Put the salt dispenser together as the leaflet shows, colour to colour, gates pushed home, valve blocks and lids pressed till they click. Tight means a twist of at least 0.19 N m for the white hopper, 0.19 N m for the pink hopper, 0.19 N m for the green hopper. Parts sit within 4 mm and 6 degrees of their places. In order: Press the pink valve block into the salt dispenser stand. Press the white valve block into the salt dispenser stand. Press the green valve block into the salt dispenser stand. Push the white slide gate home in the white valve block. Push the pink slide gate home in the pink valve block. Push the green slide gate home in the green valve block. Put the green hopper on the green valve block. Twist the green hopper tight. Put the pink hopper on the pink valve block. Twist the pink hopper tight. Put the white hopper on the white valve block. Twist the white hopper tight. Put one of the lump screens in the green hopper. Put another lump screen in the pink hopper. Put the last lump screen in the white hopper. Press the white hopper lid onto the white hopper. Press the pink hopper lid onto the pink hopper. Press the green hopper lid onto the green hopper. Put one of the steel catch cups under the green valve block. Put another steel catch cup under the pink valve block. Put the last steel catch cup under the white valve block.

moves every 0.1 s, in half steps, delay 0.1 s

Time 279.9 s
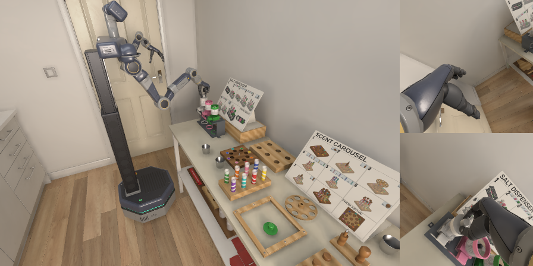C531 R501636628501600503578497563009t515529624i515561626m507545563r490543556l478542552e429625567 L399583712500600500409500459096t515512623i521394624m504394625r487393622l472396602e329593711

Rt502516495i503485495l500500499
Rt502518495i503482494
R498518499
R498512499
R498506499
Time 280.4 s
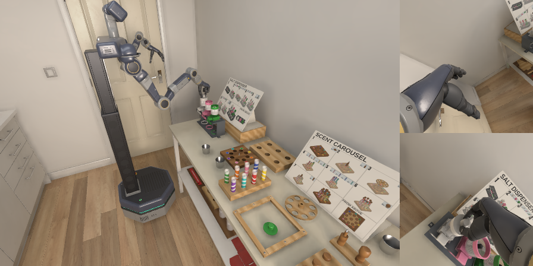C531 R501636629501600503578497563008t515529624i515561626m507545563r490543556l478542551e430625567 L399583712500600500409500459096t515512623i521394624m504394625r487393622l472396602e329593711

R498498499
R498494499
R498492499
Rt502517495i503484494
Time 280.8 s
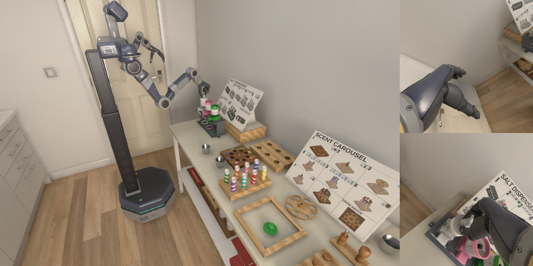C531 R501636629500600502578498563008t515529624i515560626m507545563r490543556l478542551e430625567 L400583712500600500409500459096t515512623i521394624m504394625r487393622l472396602e329593711

Rt502519494i503483493
hold
Rt501514496i502487495
Rt501505499i501495499
Rt500499500i500501500
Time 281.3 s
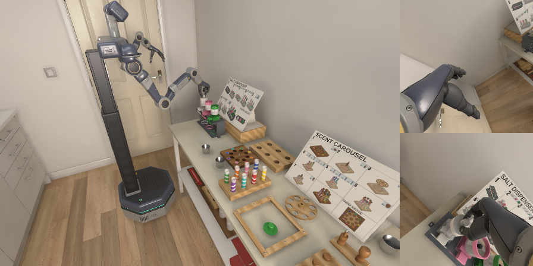C531 R501636629500600503578498563009t515529624i515561626m507545563r490543556l478542551e430625567 L399583712500600500409500459096t515512623i521394624m504394625r487393622l472396602e329593711

Rt500498500i500502500
Rt500497500i500503500
Rt500496500i500504500
Rt500493500i499509500m500499505r500498504l501498503
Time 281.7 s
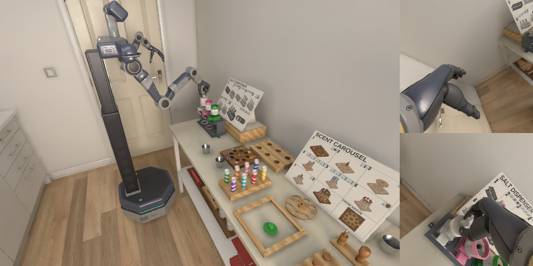C531 R501635629501600503578497563014t515525625i516564626m507545563r490543556l478542551e430624568 L399583712500600500409500459096t515512623i521394624m504394625r487393622l472396602e329593711

Rt500496500m500499504r500499504l500499503
Rm500498508r500498507l501498506
Rm500500506l500499504
R497498497m500500506r500500503
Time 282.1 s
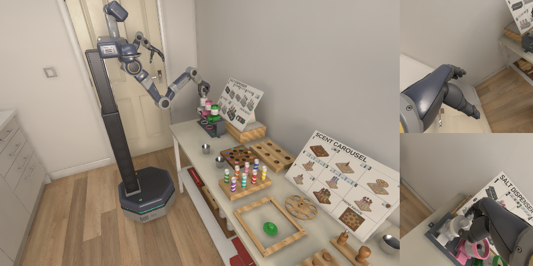C531 R501635629501600503578498563021t515521625i515572626m507543571r490540563l478539556e430625568 L399583712500600500409500459096t515512623i521394624m504394625r487393622l472396602e329593711

R497490495m500500502r500500502l500500502
R494480493m499500502r500500502
R497466495l501500502
R497456497r500500502
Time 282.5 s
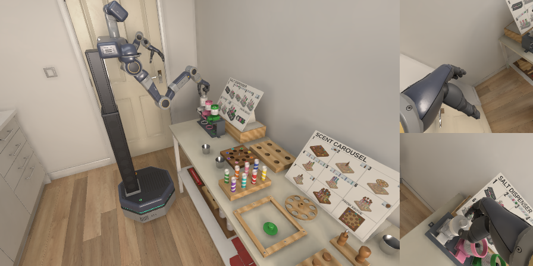C531 R500631628501600503578498563021t515521625i515572626m506543574r490541565l478539559e431624568 L399583712500600500409500459096t515512623i521394624m504394625r487393622l472396602e329593711

R497462497
R500472498
R500486498
hold
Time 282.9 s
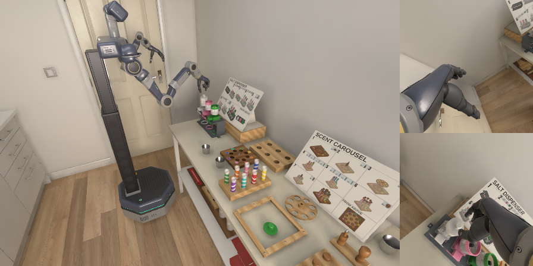C531 R500625628501600503578498563021t515521625i515572626m506543574r490541566l479539559e434622570 L399583712500600500409500459096t515512623i521394624m504394625r487393622l472396602e329593711

hold
hold
hold
R499498494
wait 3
B500498500
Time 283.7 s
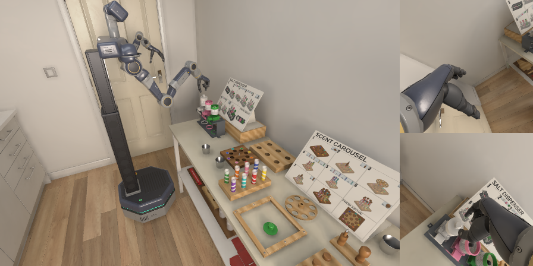C531 R500625628501600503578498563021t515521625i515572626m506543574r490541566l479539559e434622569 L399583712500600500409500459096t515512623i521394624m504394625r487393622l472396602e329593711

B500492499
B501483497
B502474496
B502466495
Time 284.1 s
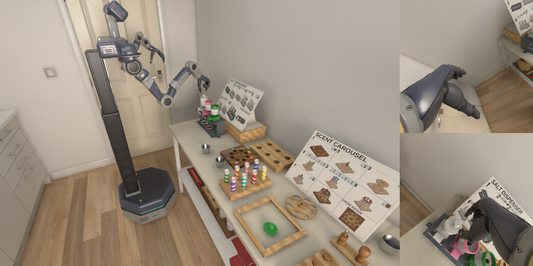C531 R502625624501600502578498562021t515521625i515572626m506543574r490541566l479539559e437622563 L402583708500600499408500460096t515512623i521394624m504394625r487393622l472396602e333592705

B502459493
B503452492
B503446491
B503441491
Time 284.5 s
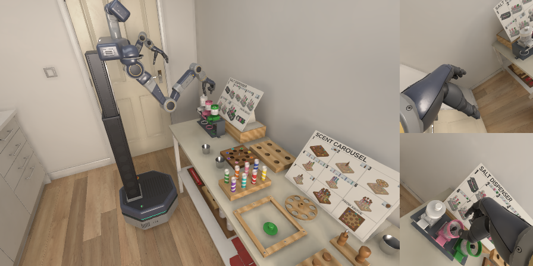C531 R512625602501600503579498561021t515521625i515572626m506543574r490541566l479539559e446622542 L414583689500600500408500462096t515512623i521394624m504394625r487393622l472396602e345593687

B504438490
B504435490
B503432489
B503431489
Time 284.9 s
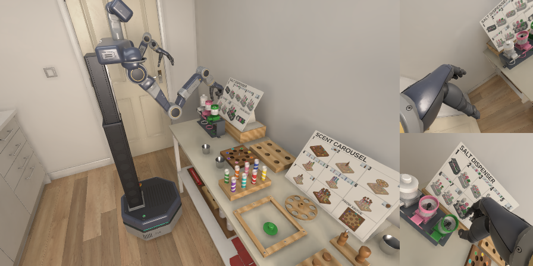C531 R525625572501600503581498558021t515521625i515572626m506543574r490541566l479539559e457622513 L430583662500600500406500465096t515512623i521394624m504394625r487393622l472396602e361593661

B504433489
B504435490
B504437490
B503440491
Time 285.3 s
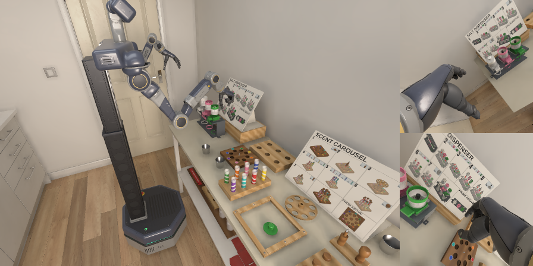C531 R538625539501600503583498556021t515521625i515572626m506543574r490541566l479539559e468622484 L445583632500600500405500468096t515512623i521394624m504394625r487393622l472396602e377593635

B503445491
B503451492
B503458493
B502466495
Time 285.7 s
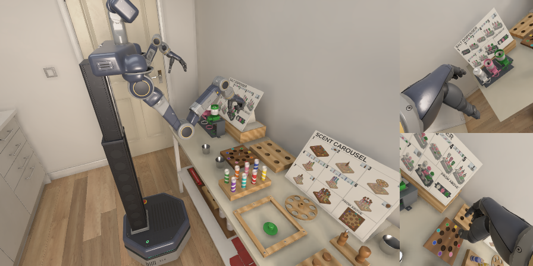C531 R547625513501600503585498553021t515521625i515572626m506543574r490541566l479539559e475622462 L457583609500600500405500470096t515512623i521394624m504394625r487393622l472396602e388593614

B501474496
B501482497
B501490498
B500495499
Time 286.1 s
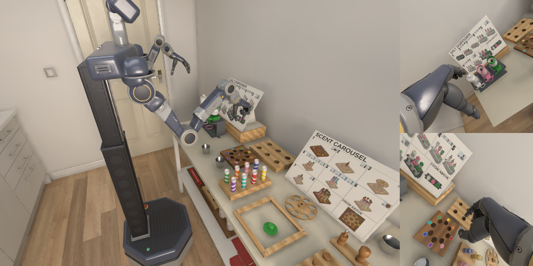C531 R551625502501600503585498552021t515521625i515572626m506543574r490541566l479539559e478622453 L462583598500600500404500471096t515512623i521394624m504394625r487393622l472396602e392593606

B501493499
B503485498
R501500494 B505475496
B507466494
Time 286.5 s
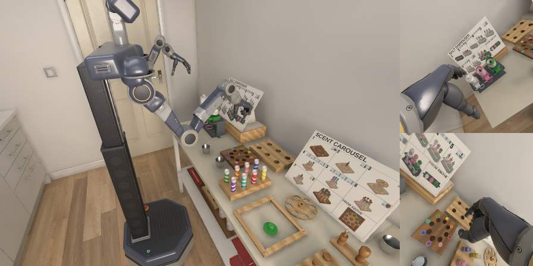C531 R553625499501600502585498552021t515521625i515572626m506543574r490541566l479539559e481622446 L464584596500600499404500472096t515512623i521394624m504394625r487393622l472396602e396593601

B508459493
B509453492
B510447491
B511442491
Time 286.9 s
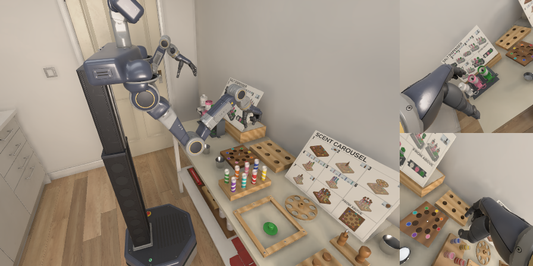C531 R563625476501600503587498550021t515521625i515572626m506543574r490541566l479539559e489622426 L477583575500600500403500474096t515512623i521394624m504394625r487393622l472396602e409593582

B511439490
B512436489
B513434489
B513433489
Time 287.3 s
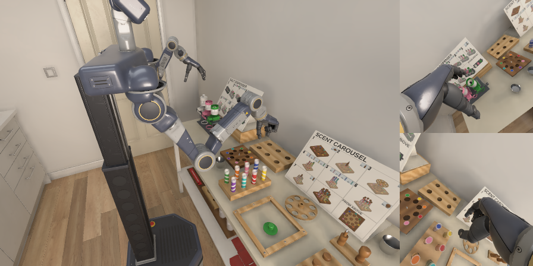C531 R575625446501600502588498547021t515521625i515572626m506543574r490541566l479539559e500622397 L492583548500600500403500477096t515512623i521394624m504394625r487393622l472396602e425593556

B512433489
B512435489
B512438490
B511442490
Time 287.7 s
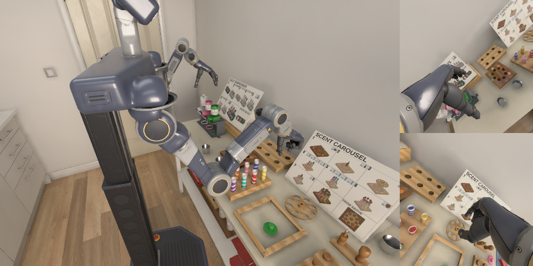C531 R587625413501600503590498544021t515521625i515572626m506543574r490541566l479539559e511622368 L508583518500600500402500481096t515512623i521394624m504394625r487393622l472396602e440593529

B510446491
B509452492
B508459493
B506466494
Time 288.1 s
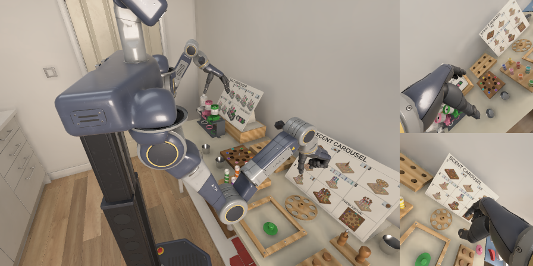C531 R596625387501600503591498542021t515521625i515572626m506543574r490541566l479539559e518622345 L519583493500600500401500483096t515512623i521394624m504394625r487393622l472396602e451593509

B505474496
B503482497
B502491498
hold
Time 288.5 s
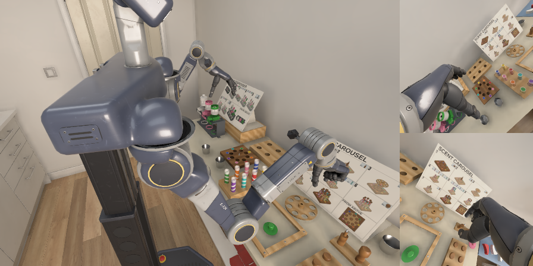C531 R599625375501600503591498540021t515521625i515572626m506543574r490541566l479539559e520622336 L524583482500600500401500484096t515512623i521394624m504394625r487393622l472396602e456593500

hold
hold
hold
hold
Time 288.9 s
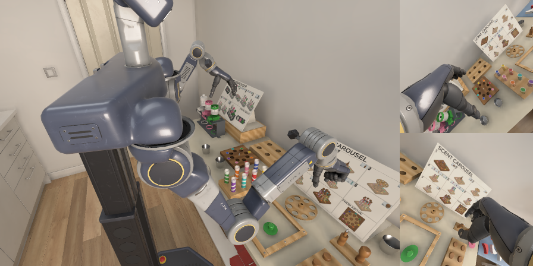C531 R599625376501600502591498540021t515521625i515572626m506543574r490541566l479539559e520622337 L524583484500600500401500484096t515512623i521394624m504394625r487393622l472396602e456593500

hold
hold
hold
hold
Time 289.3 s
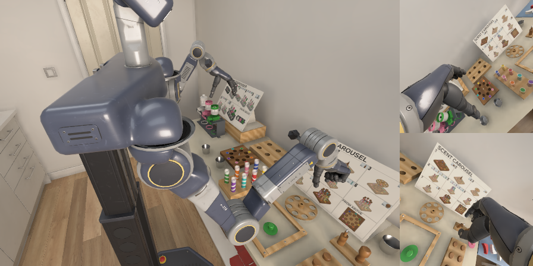C531 R599625375501600503591498540021t515521625i515572626m506543574r490541566l479539559e520622337 L524583483500600500401500485096t515512623i521394624m504394625r487393622l472396602e456593500

R498502499 L498502499
R499512496e502512500 L497510497e502512501
R499526496e502526500 L499524494e502526501
R497536497e500536500 L499536496e502536500
